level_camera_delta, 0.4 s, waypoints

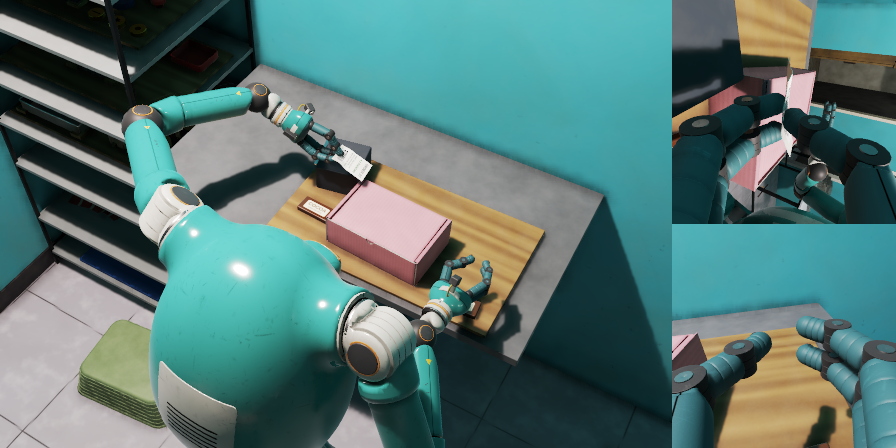R 301 1403 1113, 59 1 80, 80 4 -59, 18, tips 0 -18 146, 12 17 147, -12 17 147. L -4 1378 1441, 82 42 -39, 38 -91 -18, 0, tips 0 7 145, 12 -6 146, -12 -6 146. Base. Camera 2354, 0 75 66, 100 0 0

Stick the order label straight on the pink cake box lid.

R500500500500500500499t500500500i500500500m500501500 L594505368500516500500t500493497i500505498m500505498 B500500500
